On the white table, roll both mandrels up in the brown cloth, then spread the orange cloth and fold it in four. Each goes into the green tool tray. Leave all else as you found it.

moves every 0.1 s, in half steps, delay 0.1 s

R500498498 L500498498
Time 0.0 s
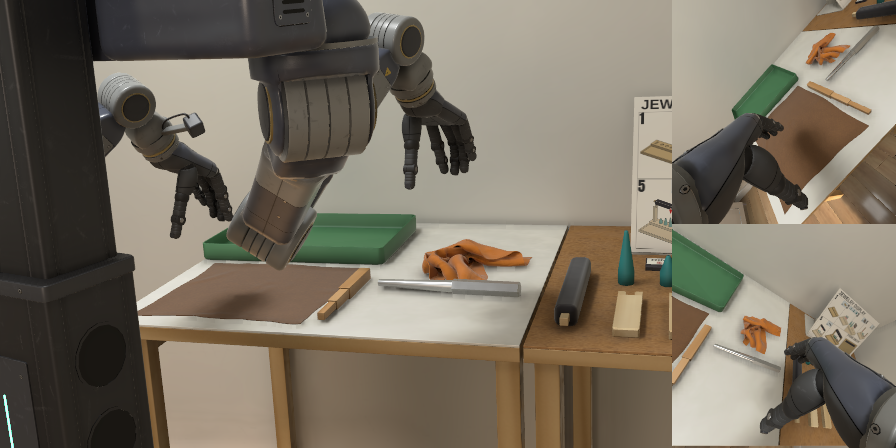C514 R532571605500600500556500583096t515488623i521606624m504606625r487607622l472604602e476573549 L443587620500600500444500417096t515512623i521394624m504394625r487393622l472396602e370586582

B500503506
B501511520
R498500498 B503521538
B504528552
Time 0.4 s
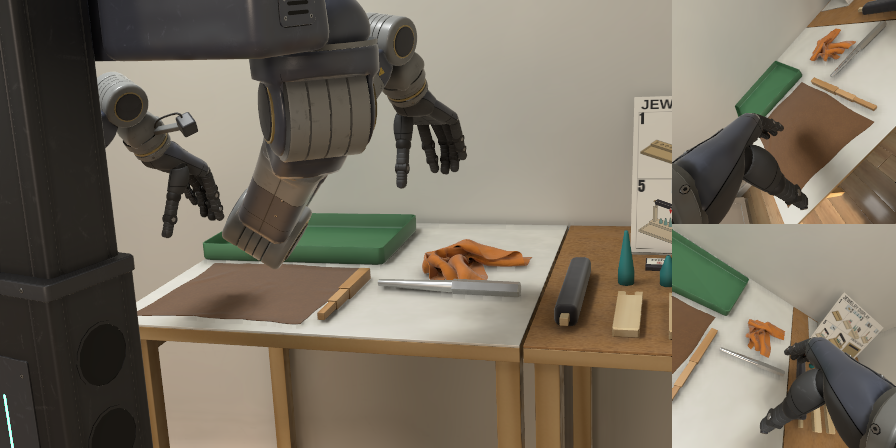C514 R524571612499600500551500586096t515488623i521606624m504606625r487607622l472604602e470573554 L434587622499600500449500414096t515512623i521394624m504394625r487393622l472396602e362586581

B503532559
B503532558
B503528550
B502519536
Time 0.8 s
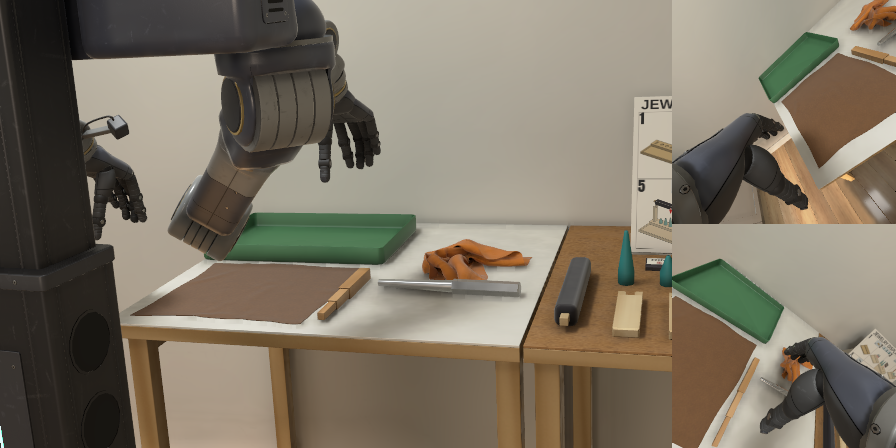C514 R491571634500600500536500593096t515488623i521606624m504606625r487607622l472604602e451573566 L401588628501600499464500407096t515512623i521394624m504394625r487393622l472396602e340586575

B501509517
hold
R510500495
hold
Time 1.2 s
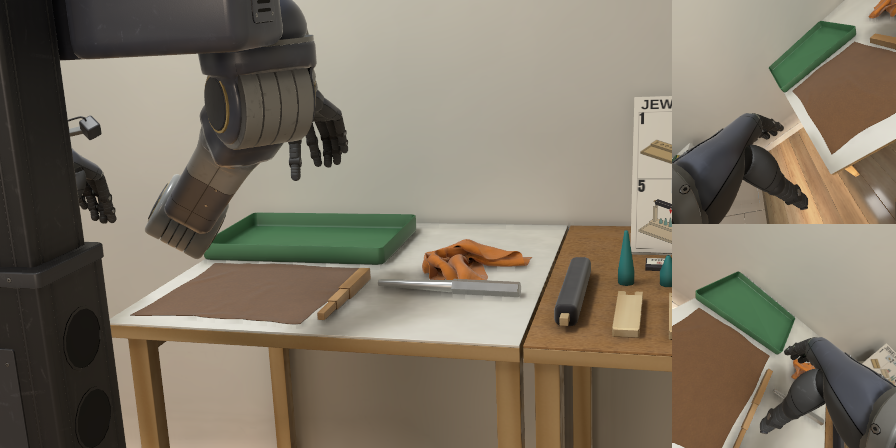C514 R488571636500600500533500594096t515488623i521606624m504606625r487607622l472604602e447573568 L398587628500600500466500406096t515512623i521394624m504394625r487393622l472396602e336585574

hold
hold
L500500498
hold
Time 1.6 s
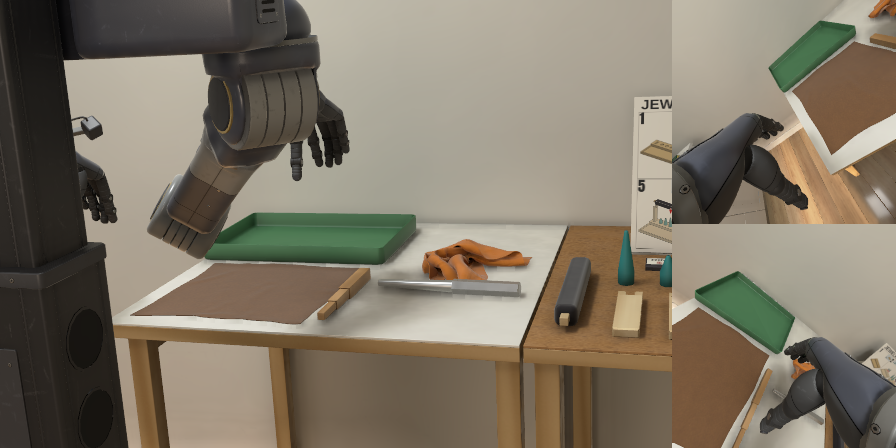C514 R486571637500600500533500594096t515488623i521606624m504606625r487607622l472604602e447573568 L396588628500600499467500406096t515512623i521394624m504394625r487393622l472396602e336586573

hold
hold
hold
hold
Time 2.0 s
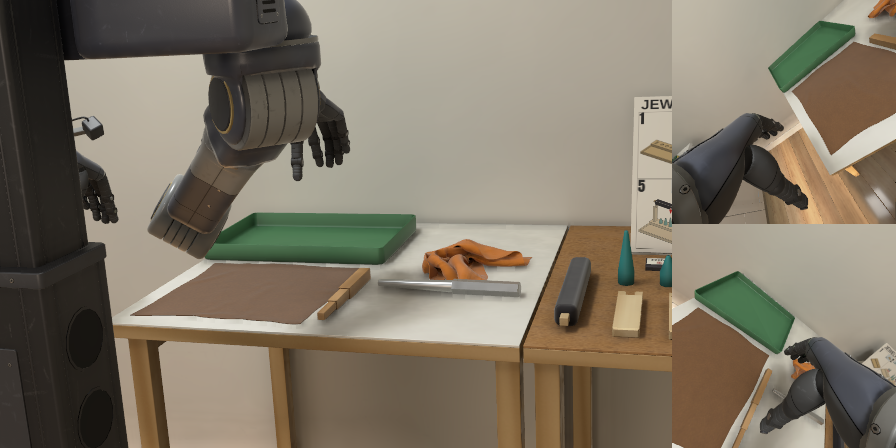C514 R487571637500600500533500594096t515488623i521606624m504606625r487607622l472604602e447573568 L397587628500600500467500406096t515512623i521394624m504394625r487393622l472396602e336586573

Li501500500r500516501l500505502
Li502500500m501500500r500544493l502529507
Li502500500m502500500r502562465l506558491
Lr503548448l507559463
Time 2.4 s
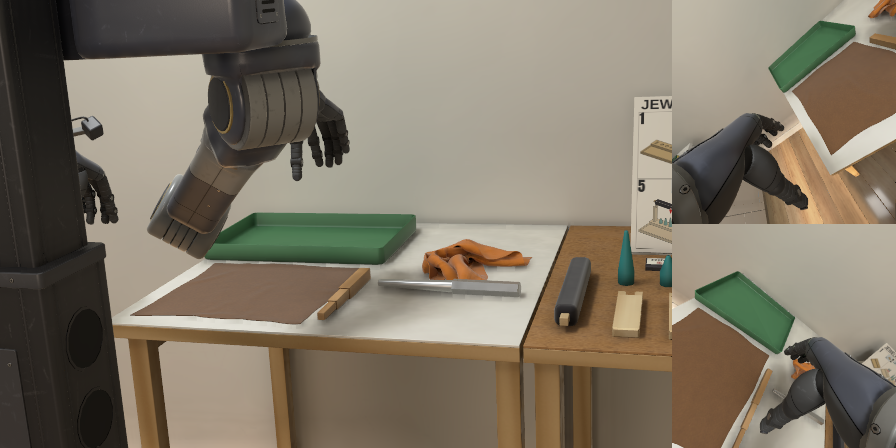C514 R487571637500600500533500594096t515488623i521606624m504606625r487607622l472604602e447573568 L397587628500600500467500406096t515512623i523395624m505394625r488450602l475442604e336586573

Lr502520457l505533455
Lr501504480l501507466
Lr500501496l500500489
Lr500500498l500500496
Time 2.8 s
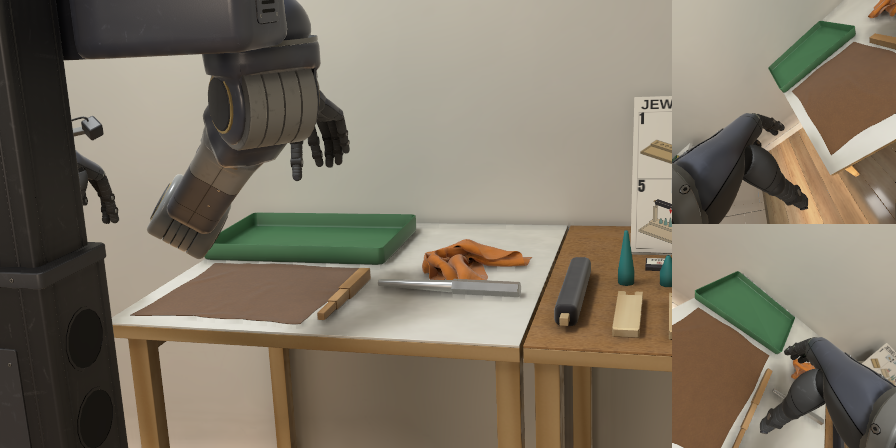C514 R487571637500600500533500594096t515488623i521606624m504606625r487607622l472604602e447573568 L397587628500600500467500406096t515512623i523394624m506394625r490460570l479461562e336586573

Lr500500498l500500498
Ri501500500m501500500r500484501l500495502 Lr500500498l501500498
Ri502500500r500456492l502471507 Lr500500498l501500499
Ri502500500m502500500r502438465l506442491 Lr500500498
Rr503452448l507441463
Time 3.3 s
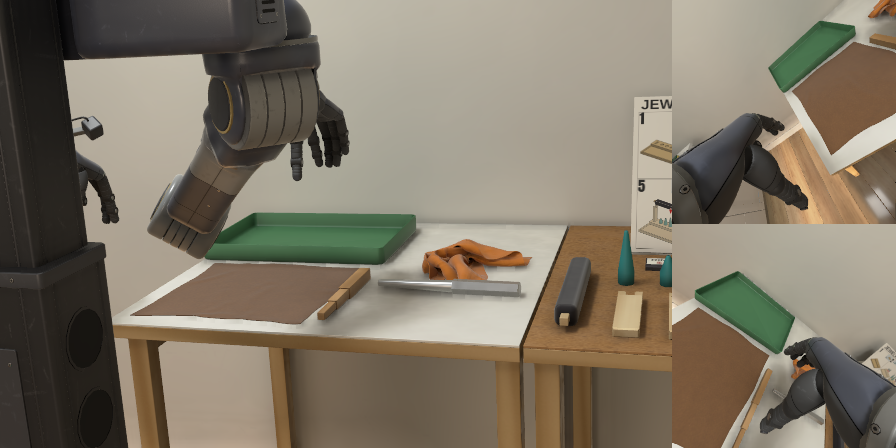C514 R487571637500600500533500594096t515488623i522605624m505606625r487575619l473586608e447573568 L397587628500600500467500406096t515512623i523394624m506394625r490460568l479461560e336586573

Rr502478457l505467455
Rl501493466
Rr500500495l500500489
Rr500500498l500500496
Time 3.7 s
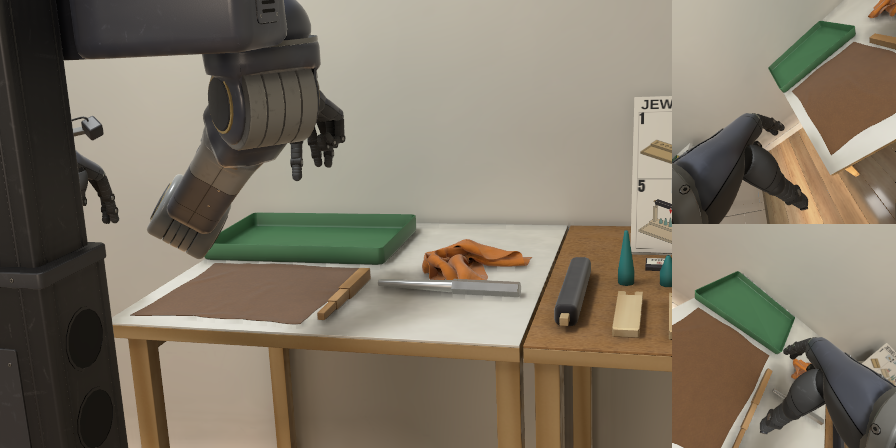C514 R487571637500600500533500594096t515488623i523606624m506606625r490539570l478539563e447573568 L397587628500600500467500406096t515512623i523394624m506394625r490460567l479461560e336586573

R502498498r500500498l500500498
R506494502504500500500l501500498
R513486509508502497500r500500498l501500499e513502507
R519478515510502497500e523504510
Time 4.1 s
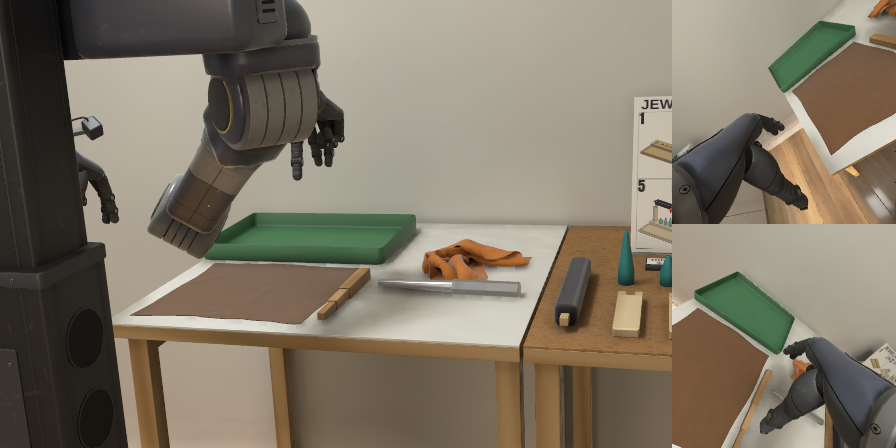C514 R487570637500600502533498594096t515488623i523606624m506606625r490539568l479539560e448573569 L397587628500600500467500406096t515512623i523394624m506394625r490460567l479461560e336586574

R525472520514502495500r500501499e529504512
R532466524518504495500e535506514
R538460527522504492500e541508515
R542454529524504492500e549508515
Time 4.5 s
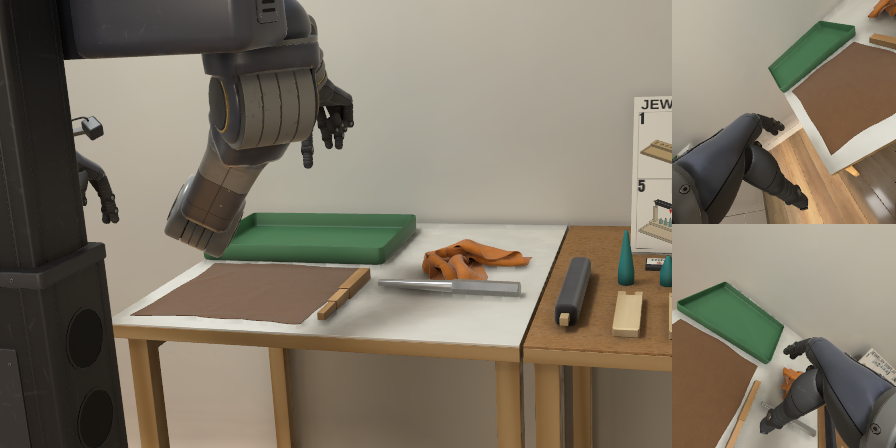C514 R495563644506599514535484592096t515488623i523606624m506606625r490540566l479539560e456575572 L397588628500600500467500406096t515512623i523394624m506394625r490460567l479461560e336586574

R542450531528502492500e557508514
R544446531527502490500e563510512
R546446531527502490500e569510509
R544448529527500490500e575510505
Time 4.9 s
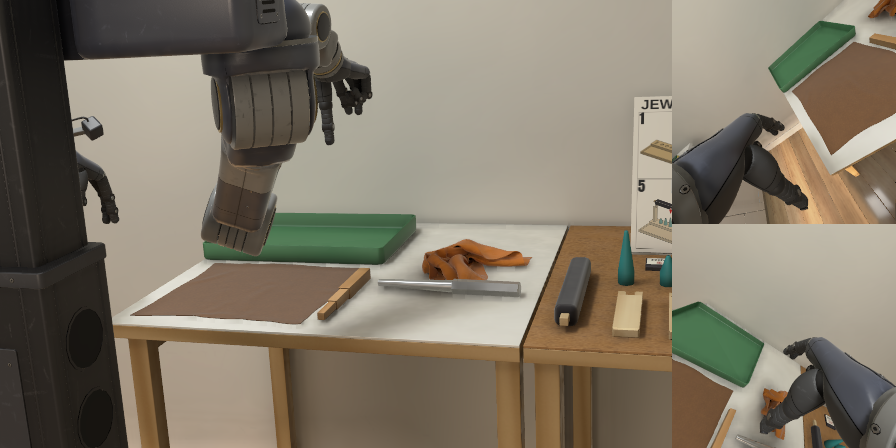C514 R504551652513593533535464587096t515488623i523606624m506606625r490540566l479539560e469576575 L397587628500600500467500406096t515512623i523394624m506394625r490460567l479461560e336586573

R542452527527498490500e580512498
R540456523527496490500e584512492
R538466521526496492500e585512486
R533478518522494494500e587512478
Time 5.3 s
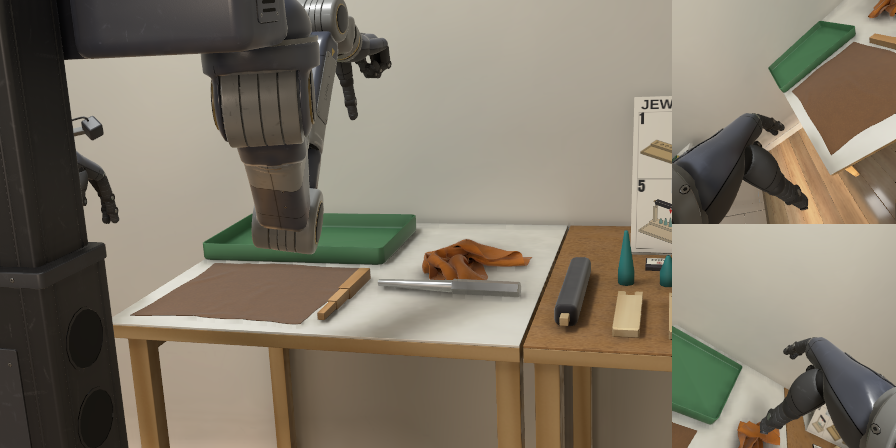C514 R512542658519585549531448580096t515488623i523606624m506606625r490540566l479539560e487579573 L397588628500600500467500406096t515512623i523394624m506394625r490460567l479461560e336586573

R531490514518492497500e588510472
R529502510514490499500e586510464
R527510508510490499500e583506460
R522512502506492498500e581498460
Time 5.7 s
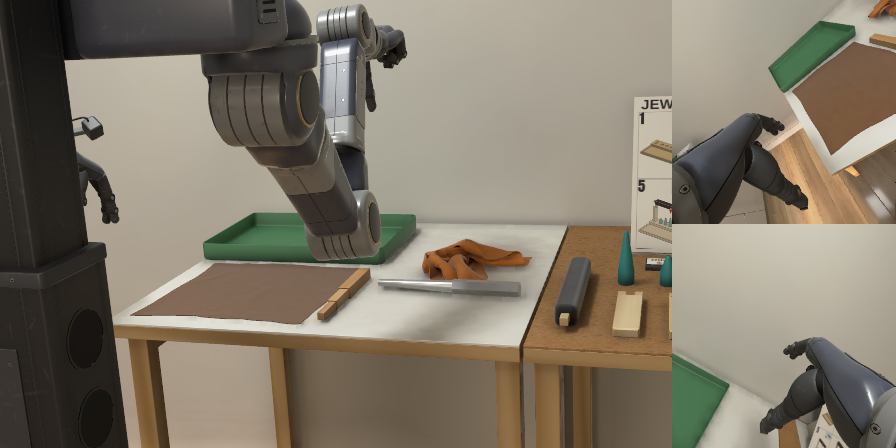C514 R518541662517579559525438575096t515488623i523606624m506606625r490540566l479539560e506580566 L397587628500600500467500406096t515512623i523394624m506394625r490460567l479461560e336586573

R518518497500494494500e579490460
R516528493495494492500e577484457
R519542491492494495500e573482453
R525554484488496497500e567482449
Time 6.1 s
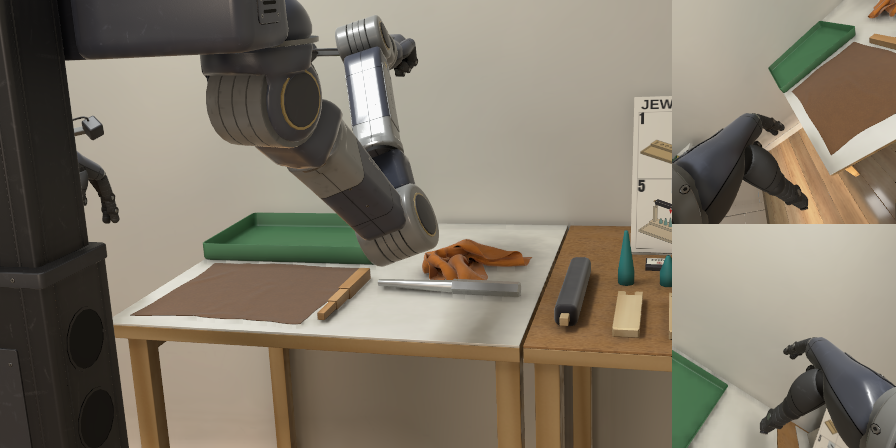C514 R522546662518579559518438576096t515488623i523606624m506606625r490540566l479539560e522578556 L397587628500600500467500406096t515512623i523394624m506394625r490460567l479461560e336586573

R531566480484498499500e561482448
R534576474482500501500e556482444
R536582467482502503500e550482442
R537586461480504505500e544482441
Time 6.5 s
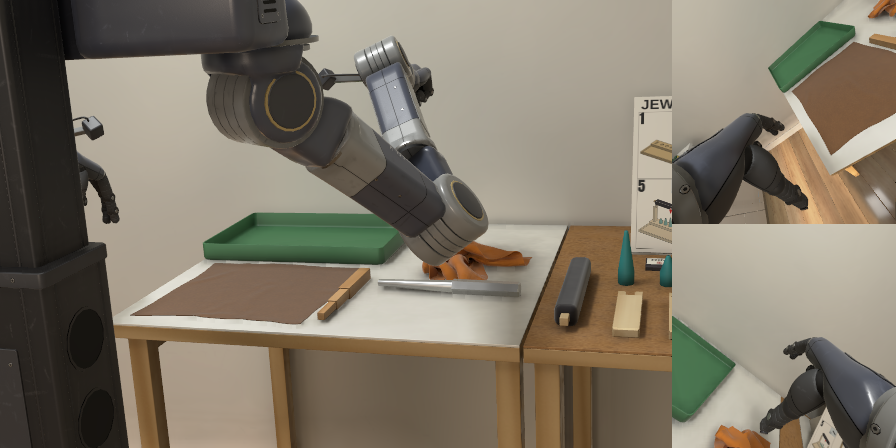C514 R530565656518586548518449584096t515488623i523606624m506606625r490540566l479539560e535574544 L397587628500600500467500406096t515512623i523394624m506394625r490460567l479461560e336586573

R537586457480504507500e538482443
R539584453480506507500e532484446
R537582451481506509500e526484448
R533576450483506509500e521484452
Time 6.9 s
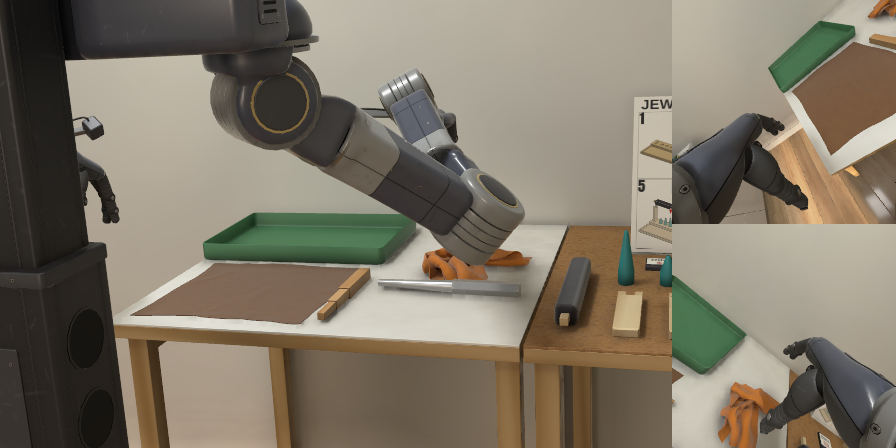C514 R538581647515592536524461589096t515488623i523606624m506606625r490540566l479539560e541571531 L397587628500600500467500406096t515512623i523394624m506394625r490460567l479461560e336586573

R529568450485508509500e517486457
R525560452486508507500e513488463
R521552458486506507500e512490469
R516542465488504507500e508492475
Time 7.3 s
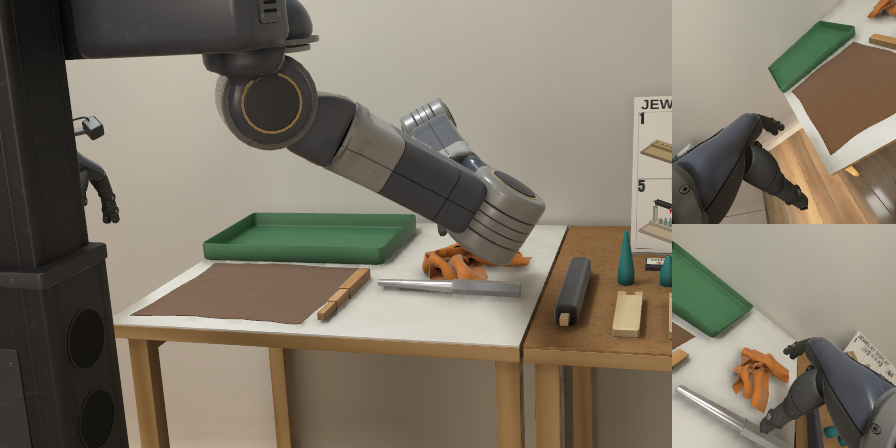C514 R544598635510597524531474591096t515488623i523606624m506606625r490540566l479539560e544568522 L397587628500600500467500406096t515512623i523394624m506394625r490460567l479461560e336586573

R512530471492504505500e505492482
R507518479496504502500e503494488
R503510488498502502500
hold
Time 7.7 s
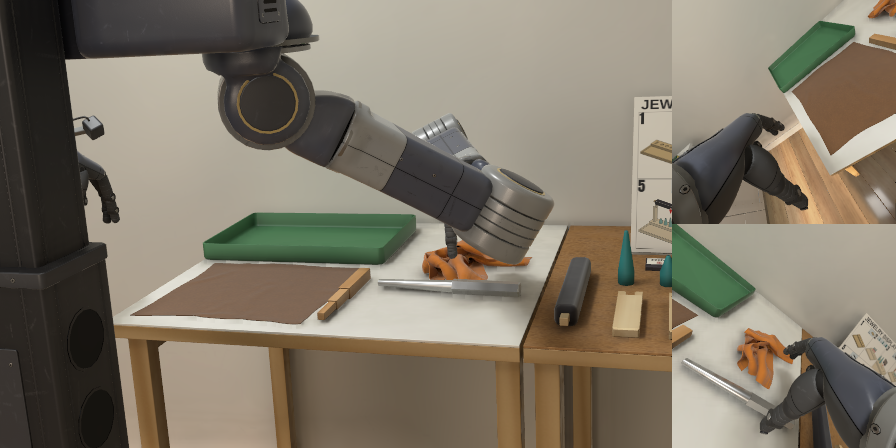C514 R546603631507598520534479592096t515488623i523606624m506606625r490540566l479539560e545567519 L397587628500600500467500406096t515512623i523394624m506394625r490460567l479461560e336586573

hold
hold
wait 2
R498496498
hold
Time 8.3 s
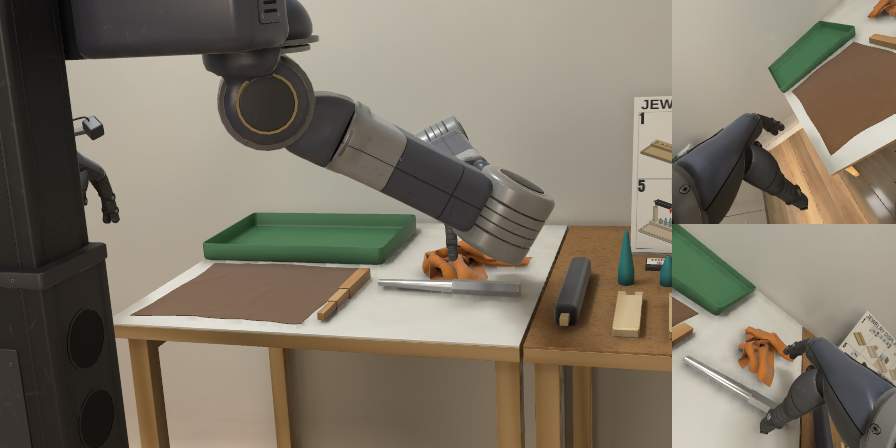C514 R546603631507598520534479592096t515488623i523606624m506606625r490540566l479539560e545567519 L397587628500600500467500406096t515512623i523394624m506394625r490460567l479461560e336586573

hold
hold
R500498498 L500500500
L505504510500502500500e493490511
L514510523500504500500e481476521
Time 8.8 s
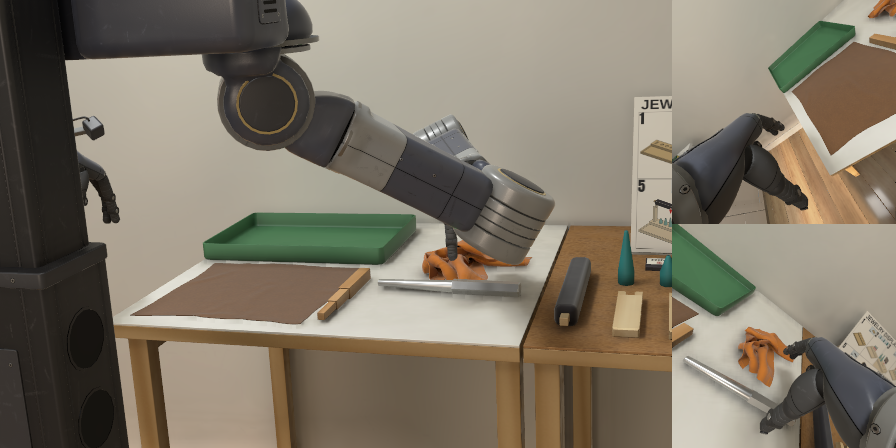C514 R546603631507598520534479592096t515488623i523606624m506606625r490540566l479539560e545567519 L398588630500600500466500406096t515512623i523394624m506394625r490460567l479461560e335585574

L520518535498506500500e470460532
L523526547498508500500e467448538
L522532555498506498500e467436544
L516536563498504498500e467426546
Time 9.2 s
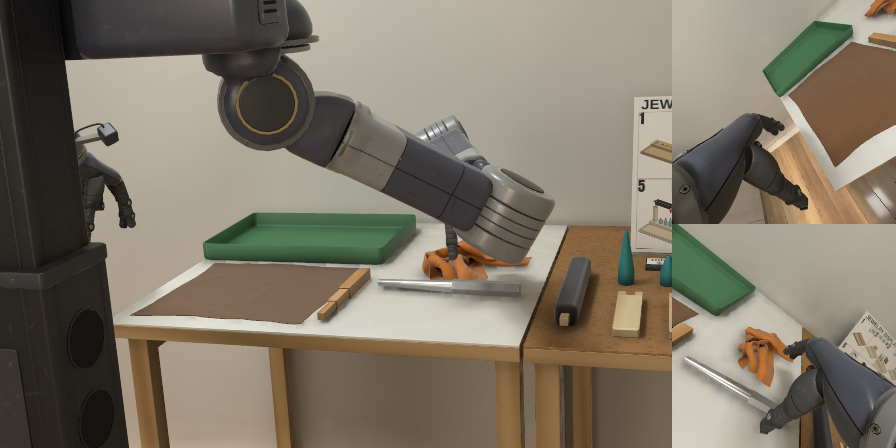C514 R546603631507598520534479592096t515488623i523606624m506606625r490540566l479539560e545567519 L403593639500600498462498408096t515512623i523394624m506394625r490460567l479461560e329574583

L507536568498500500500e473418550
L497530570500496500500e479416548
L489524571504494500500e485420541
L482516565506494500500e490428533
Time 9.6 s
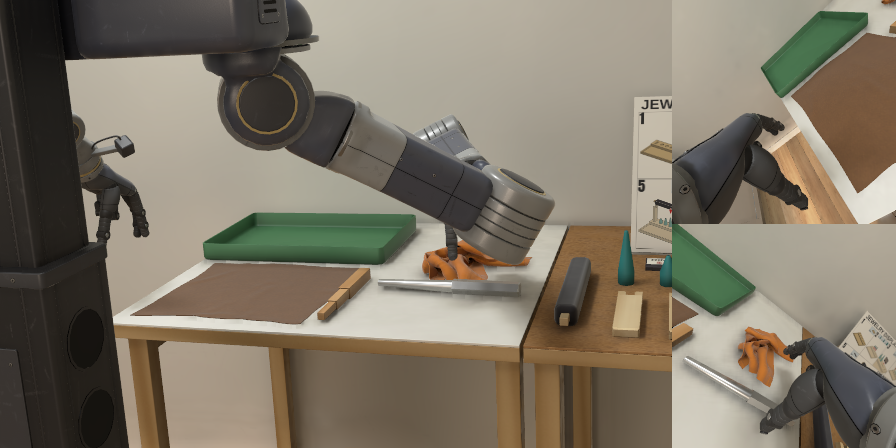C514 R546603631507598520534479592096t515488623i523606624m506606625r490540566l479539560e545567519 L403600654499600497463497407096t515512623i523394624m506394625r490460567l479461560e324556593

L482508553506494498500e496440524
L485502537504494498500e499460516
L491500519e503482510
Le500492504
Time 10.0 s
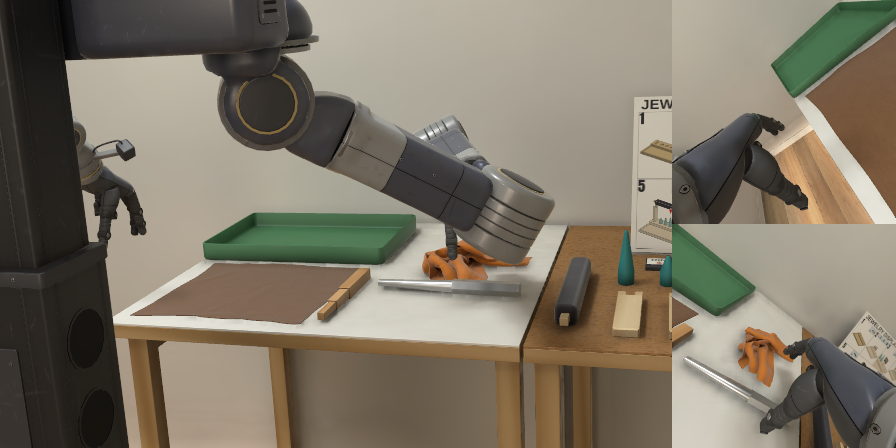C514 R546603631507598520534479592096t515488623i523606624m506606625r490540566l479539560e545567519 L400602663500600499467499406096t515512623i523394624m506394625r490460567l479461560e324547597

L498498500502500500500
hold
hold
hold
hold
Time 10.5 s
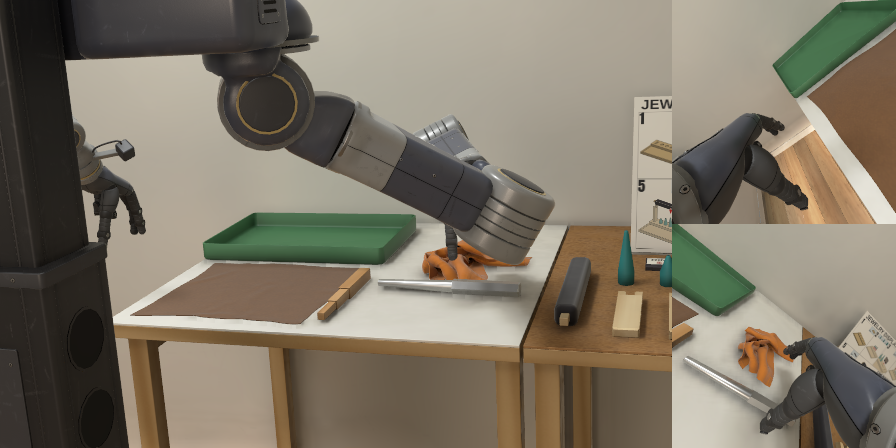C514 R546603631507598520534479592096t515488623i523606624m506606625r490540566l479539560e545567519 L400602664500600500467500406096t515512623i523394624m506394625r490460567l479461560e323546597

L500498496
hold
L500498496
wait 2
R500508498t500502501i501496501m500498500 Lt500498501i501504501m500502500
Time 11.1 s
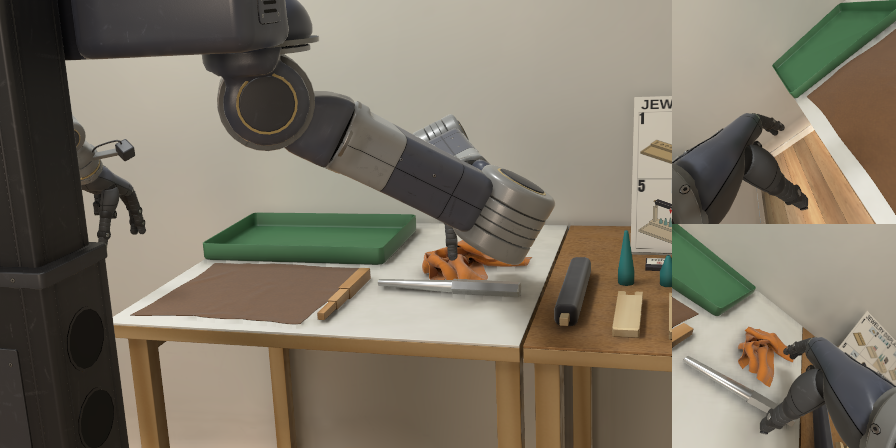C514 R546603631507598520534479592096t515488623i523606624m506606625r490540566l479539560e545567519 L400601663500600500467500406096t515512623i523394624m506394625r490460567l479461560e323546596

R498518498t500510501i501486501m500489500 Lt500490501i501514501m500511500
R498522496t500511501i500486501m500488500 Lt500489501i500514501m500512500
R500522496t500513501i500489500m500488500 Lt500487501i500511500m500512500
R500522498t500512500i500489500m500488500 Lt500488500i500511500m500512500
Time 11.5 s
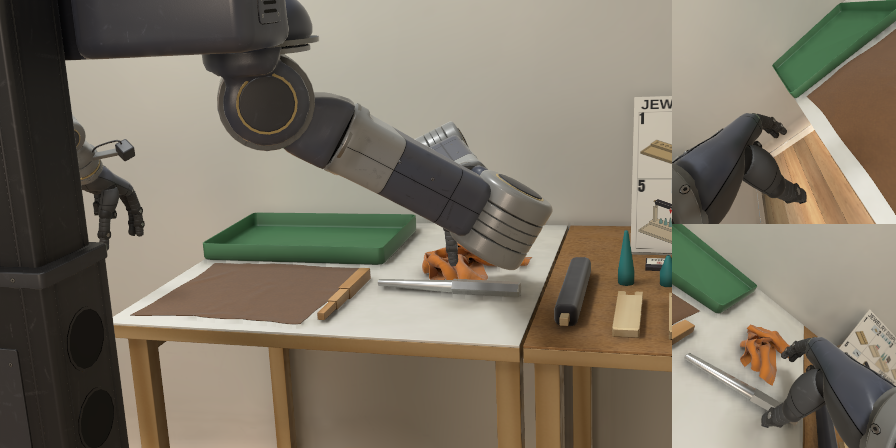C514 R546607630507598520534479592078t515499624i524591626m506594625r490540566l479539560e544570518 L400602663500600500467500406078t515501624i524409626m506406625r490460567l479461560e323546596

R500522498t500512500i500489500m500488500 Lt500488500i500511500m500512500
R498522498t500512500i500489500m500488500 Lt500488500i500511500m500512500
R500522498t500511500i500490500m500488500 Lt500490500i500505500m500506500
R500522498498500498500t500510500i500495500m500495500 Lt500497500i500504500m500505500
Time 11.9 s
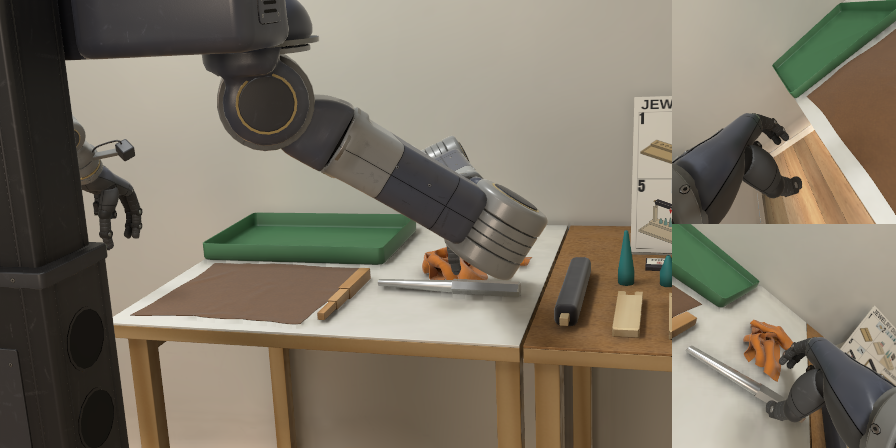C514 R546612630507598520534479592053t515512625i524579626m506581625r490540566l479539560e542572518 L400602663500600500467500406053t515488625i524421626m506419625r490460567l479461560e323546596

R500520498t500502500i500496500m500495500 Lt500498500m500504500
R498512498500500500500t500503500m500497500 Lt500499500i500502500m500502500
Ri500497500m500498500e502496502 Lt500488499i499507499m500506499r500500498l500499498
Rt500511498i499494499m500495499r500500498l500501498 Lt500497500i500502500m500502500r500500499l500499500
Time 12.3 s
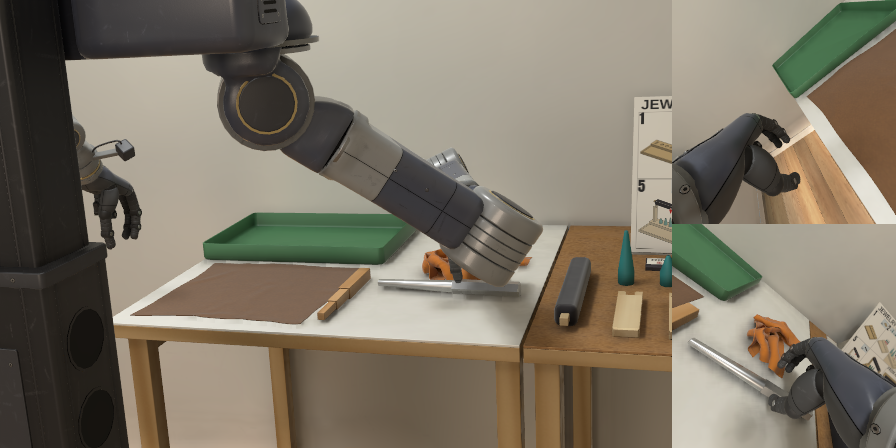C514 R546615630507598519534480592041t515518625i524574626m506574625r490540566l479539560e541573518 L400602663500600500467500406046t515484625i524424626m506423625r490460567l479461560e323546596

Rt500503500i500499500m500498500r500500499l500500499 Lt500501500i500499500m501500500
R500500498t500499500i500502500m501500500 Lt500504500l500500501
R500508496m500502500r500500501l500500501 Lm500499500
R500516494m500501500
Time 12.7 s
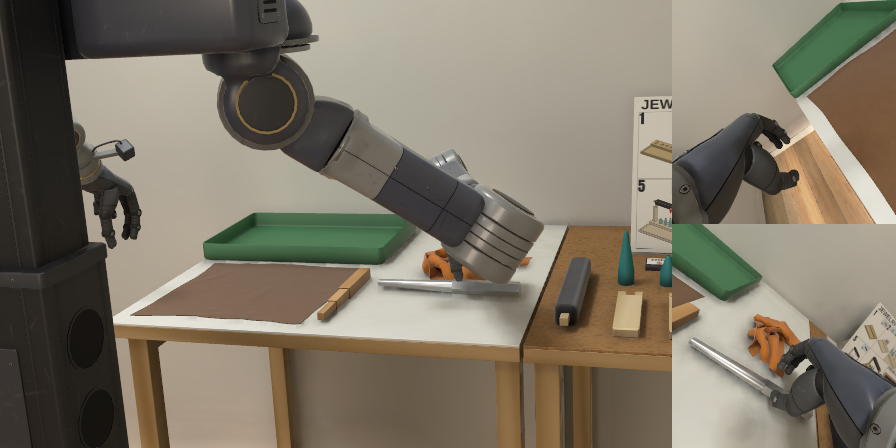C514 R546616630508598519534480592036t515522624i524572625m506573625r490540565l479539559e541573518 L400602663500600500467500406043t515482624i524424625m507424625r490460566l479460560e323546596

R500514494
R500508496
hold
R500502498
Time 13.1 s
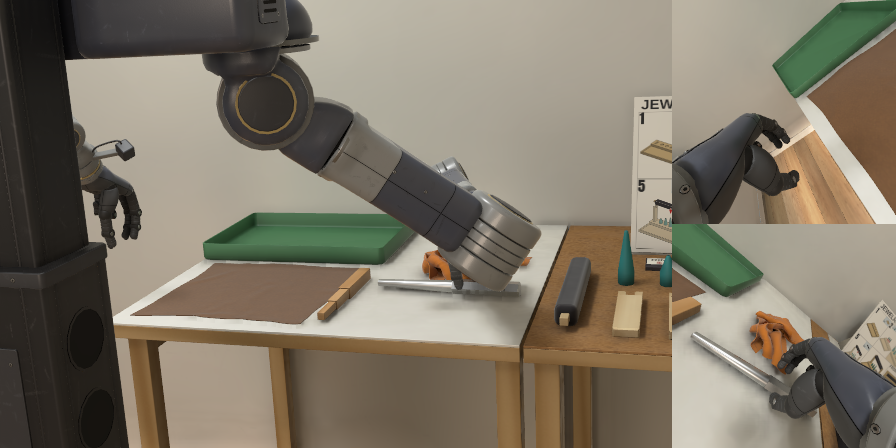C514 R546618630508598519534480592038t515520624i524573625m506573625r490540566l479539560e541574517 L400601663500600500467500406043t515482624i524424625m506424625r490460566l479461560e323546596

hold
R500502498
hold
R500502498
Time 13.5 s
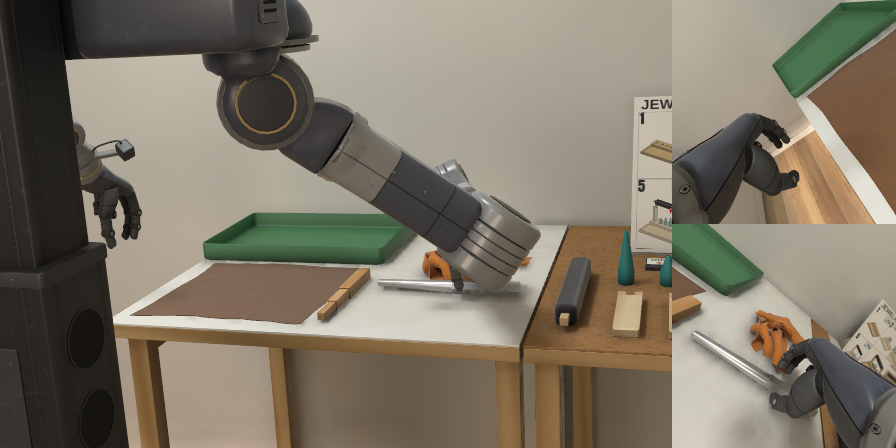C514 R546619630507598519534480592038t515520624i524573625m506573625r490540566l479539560e540575517 L400601663500600500467500406043t515482624i524424625m506424625r490460566l479461560e323546596

hold
hold
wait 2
R500502500
R500504500
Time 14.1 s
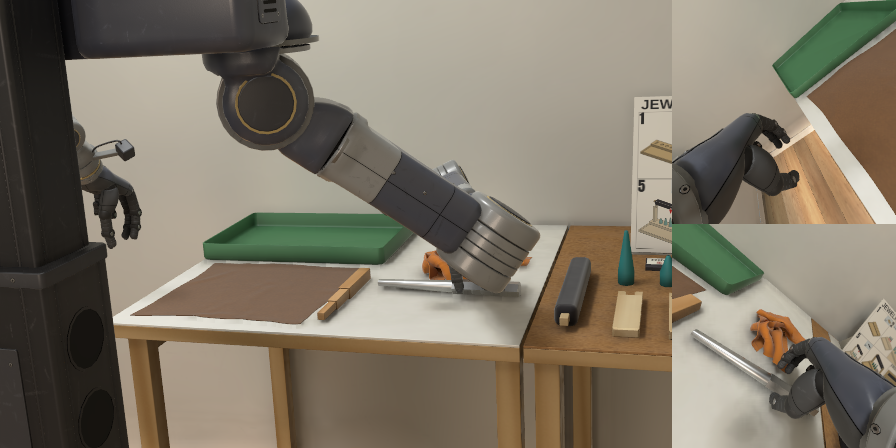C514 R546620630508598519534480592038t515520624i524573625m506573625r490540566l479539560e540575517 L400601663500600500467500406043t515482624i524424625m506424625r490460566l479461560e323546596

R498506500
R498504500
hold
R500500498
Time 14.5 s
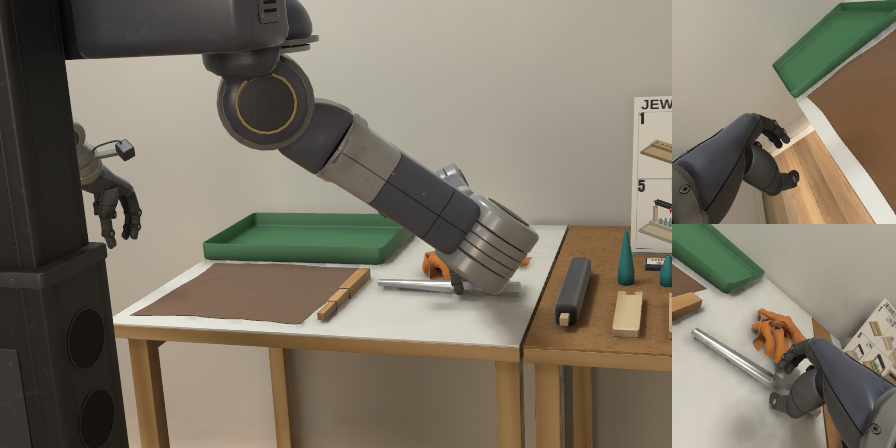C514 R546621630507598519534480592038t515520624i524573625m506573625r490540566l479539560e540575517 L400602663500600500467500406043t515482624i524424625m506424625r490460566l479461560e323546596

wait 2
R500500498
R500502498
R500504500
R500506500
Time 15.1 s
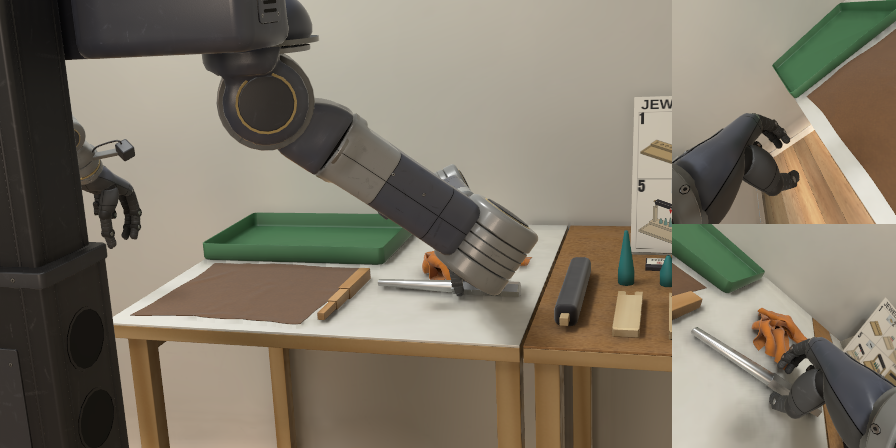C514 R546621630508598519534480592038t515520624i524573625m506573625r490540566l479539560e540576517 L400601663500600500467500406043t515482624i524424625m506424625r490460566l479461560e323546596

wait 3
R500502498
hold
R500504500
hold
hold
R500506498
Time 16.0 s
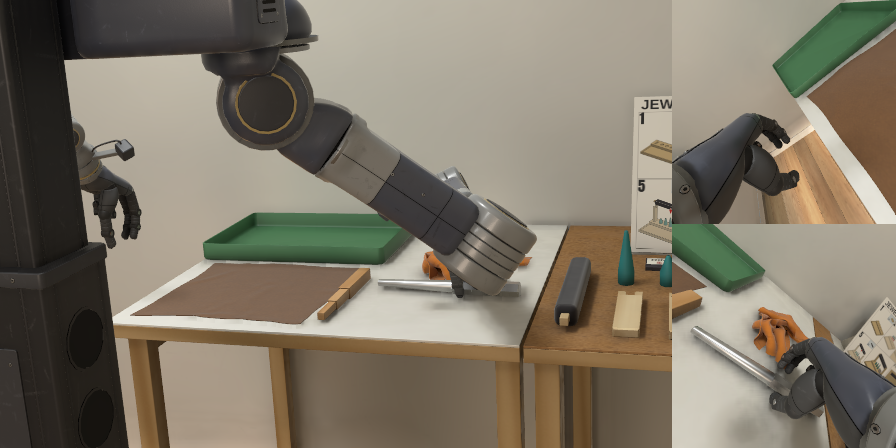C514 R546622630507598519534480592038t515520624i524573625m506573625r490540566l479539560e540576518 L400601663500600500467500406043t515482624i524424625m506424625r490460566l479461560e323546597

R500508498t500504500i500495500m500496500
Rt500505500m500495500
Ri500495500m500495500
Rt500504500i500495500m500495500
Rt500503500i500495500m500495500
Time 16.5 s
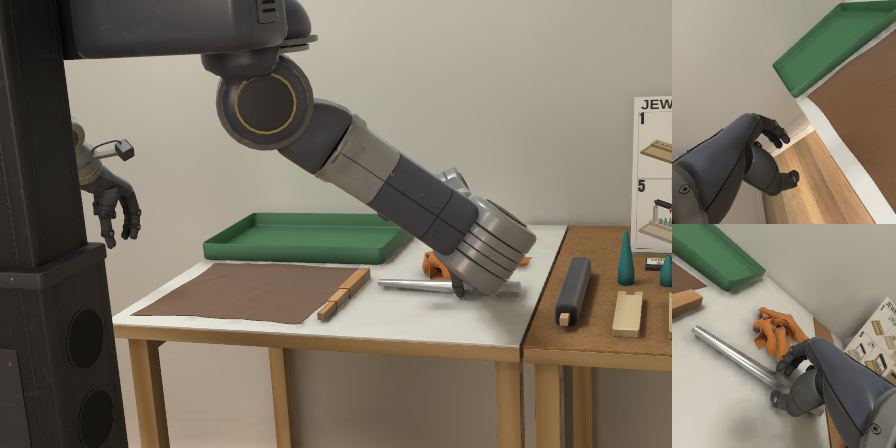C514 R546622630507598519534480592028t515524624i524567626m506567625r490540566l479539560e539576518 L400601663500600500467500406043t515482624i524424625m506424625r490460566l479461560e323546597

Rt500500501i500494500m500495500
Rt500498500i500494500m500495500
Ri500494500m500495500
Ri500499500m500495500
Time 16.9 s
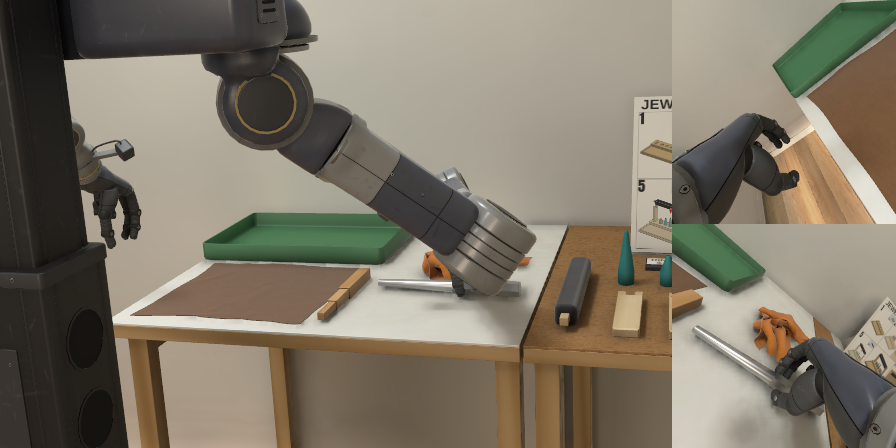C514 R546622630507598519534480592022t515525624i524561626m506561625r490540566l479539560e539576518 L400602663500600500467500406043t515482624i524424625m506424625r490460566l479461560e323546597

Rt500501500i500498499m500500499
Rt501509499i499496499m500498499r500500499l500500499
Rt502516497i499492497m500495497r500500497l500500497
Rt502520495i498490497m500492497l501500497
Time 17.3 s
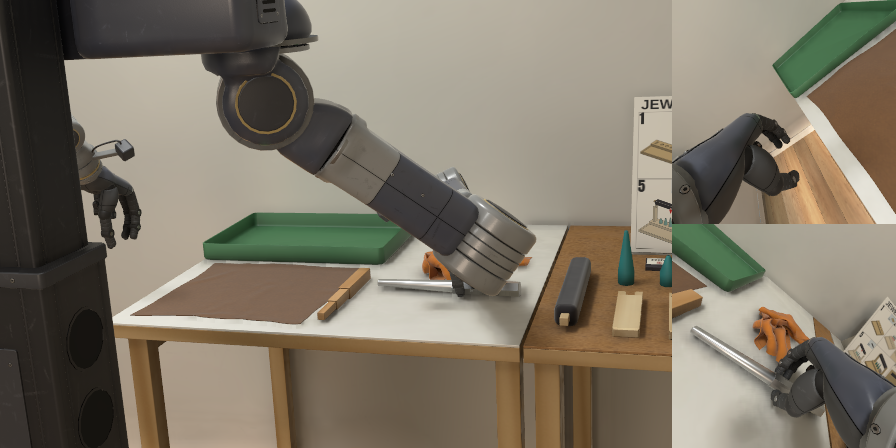C514 R546622630507598519534480592019t515527624i524560625m506560625r490540564l478539558e539576518 L400601663500600500467500406043t515482624i524424625m506424625r490460566l479461560e323546597

Rt502518495r500500497
Rt502518495i498489497m499491497r500500497l501501498
Rl501501498
Rm499491496r500500497l500500498
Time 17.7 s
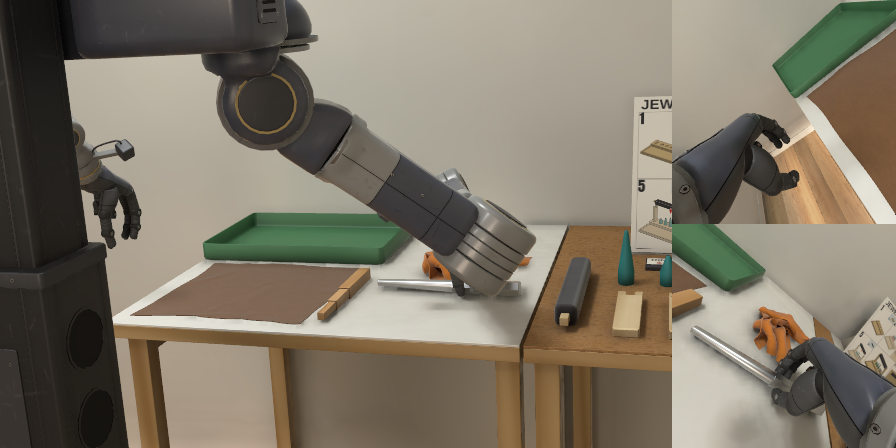C514 R546622630508598519534479592018t515527624i524560626m506560625r490540561l479540555e539576518 L400601663500600500467500406043t515482624i524424625m506424625r490460566l479461560e323546597

R500500498r500500497l500500498
R498470498
R492438501r500501497l500501498
R484434501
R472452504
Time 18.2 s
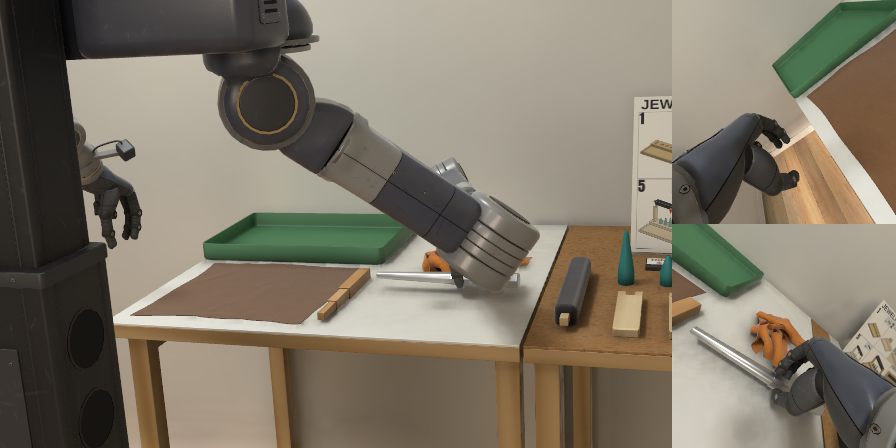C514 R545614631508598519534480592018t515527624i524559626m506559625r490540558l479541553e541573518 L400602663500600500467500406043t515482624i524424625m506424625r490460566l479461560e323546596

R454470507t502519495r500501499l500501499e502496522
R435478513e496502530
R415482516e489508541
R403484519m500492497r499501499l500500499e483512549
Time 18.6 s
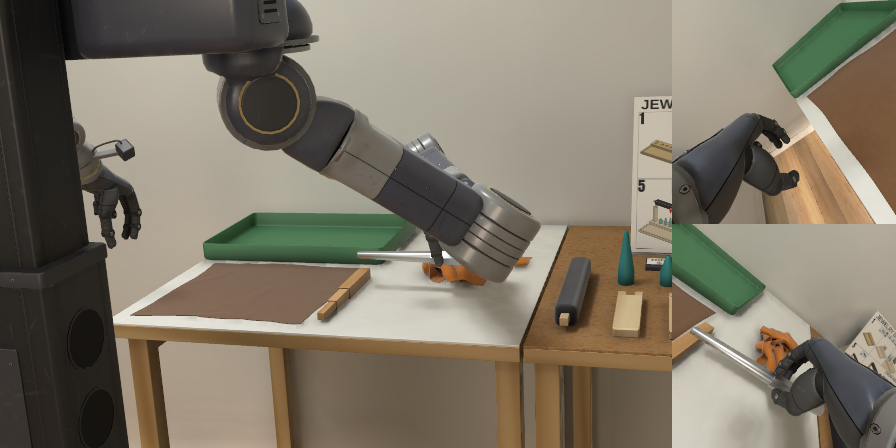C514 R534609633508598519534480592017t515527624i524559626m506559625r490541557l478542552e540574524 L400601663500600500467500406043t515482624i524424625m506424625r490460566l479461560e323546596

R397488519e480512556
R395492519500498500500e476510562
R399494519e474508562
R405496519e470508562
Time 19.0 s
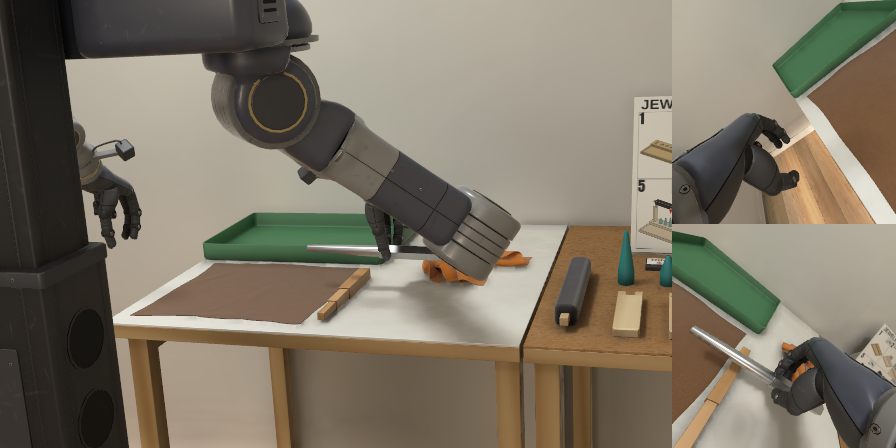C514 R509607638507598519533480592017t515527624i524559626m507560625r490542556l478542551e535576537 L400602663500600500467500406043t515482624i524424625m506424625r490460566l479461560e323546596

R405498517e466506562
R401502517e462502565
R397506519e457502567
R397510519500498500500e450500566
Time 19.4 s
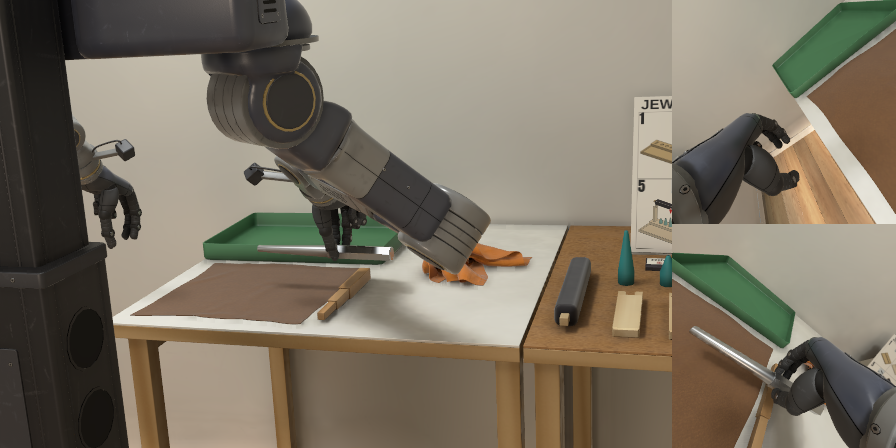C514 R487607643507598519533480592017t515527624i524559626m507560625r490542556l478542551e527577551 L400602663500600500467500406043t515482624i524424625m506424625r490460566l479461560e323546596

R403512519e448500560
R413514516e447498552
R429516513e455498541
R445518510e464500529
